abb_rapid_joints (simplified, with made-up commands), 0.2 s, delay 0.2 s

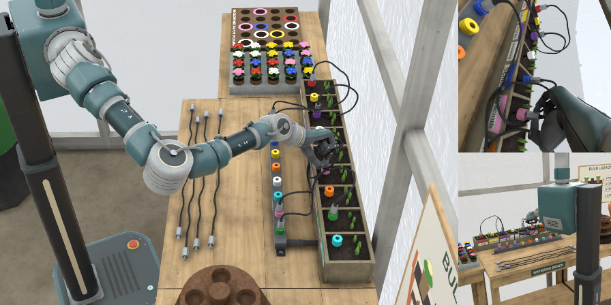R joints 39 65 -51 88 35 -35 -8, 629 -423 132, 37 -52 -77, 83 55 3, 3, tips 15 34 106, 18 59 109, 7 45 62, -10 43 56, -22 42 51. Torso joints 763. Base. Camera -40 -1353 1192, 28 69 -67, 92 -40 -3
MoveAbsJ [38.9,64.5,-50.8,88.5,35.2,-35.4,-8.1], v10, fine, tool0;
g_MoveTo 3.0;
Set_thumb [15.2,33.9,106.4];
Set_index [18.1,58.5,108.9];
Set_middle [6.7,45.3,62.5];
Set_ring [-9.8,43.2,55.6];
Set_little [-22.1,41.7,51.0];
Set_torso [763.3];
Set_base [0.0,0.0,0.0];

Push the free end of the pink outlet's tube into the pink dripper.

MoveAbsJ [37.1,64.2,-50.6,88.1,33.5,-33.8,-6.4], v50, fine, tool0;
g_MoveTo 0.0;
Set_thumb [19.2,49.8,97.4];
Set_index [21.4,42.6,98.7];
Set_middle [6.7,45.3,61.7];
Set_ring [-10.0,43.4,55.5];
Set_little [-21.8,41.7,51.1];
Set_base [-0.1,0.0,0.0];
